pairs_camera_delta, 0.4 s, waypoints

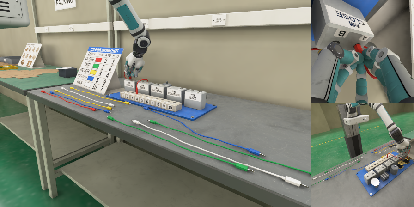R -145 -175 1191, -34 59 74, -39 -80 46, 0, tips 0 -10 139, 12 -4 147, 6 4 144, -5 4 144, -11 -4 147. Camera 302, 2 -96 -29

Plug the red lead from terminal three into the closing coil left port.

position x=+1 y=-4 z=-2 rotation rx=+0.1 ry=+0.0 rz=-0.1 grip=+33 thumb thumb_x=+0 thumb_y=-13 thumb_z=+9 index index_x=+10 index_y=-3 index_z=-1 middle middle_x=+8 middle_y=+17 middle_z=+3 ring ring_x=-10 ring_y=+17 ring_z=+4 little little_x=-10 little_y=-3 little_z=-1
